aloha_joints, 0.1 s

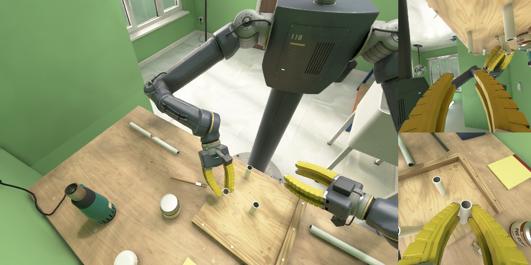R joints 47 50 -55 123 -151 74 4, 587 -177 88, 53 43 -73, 63 -78 0, 19. L joints 51 27 -47 93 -92 101 -96, 507 14 176, -46 -80 -37, 87 -50 0, 43. Camera 839 -155 694, -60 -24 -77, -32 95 -4
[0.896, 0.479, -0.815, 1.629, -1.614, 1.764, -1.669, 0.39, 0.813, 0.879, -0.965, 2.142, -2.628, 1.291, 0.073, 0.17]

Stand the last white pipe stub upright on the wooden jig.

[0.896, 0.478, -0.815, 1.629, -1.614, 1.764, -1.669, 0.38, 0.664, 0.854, -0.873, 2.082, -2.584, 0.953, 0.043, 0.00]
